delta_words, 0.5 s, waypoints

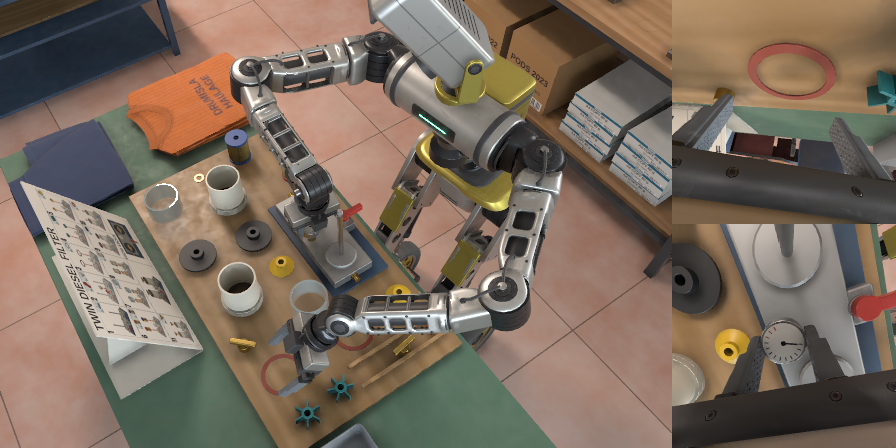R -84 1168 795, -9 98 17, 89 0 46, 42. L -140 1200 479, -62 77 -15, 24 0 -97, 101. Base. Camera 1262, -2 82 57, 100 2 0

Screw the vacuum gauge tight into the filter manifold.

R left 2 cw 62 close 8 L right 0 B500500500
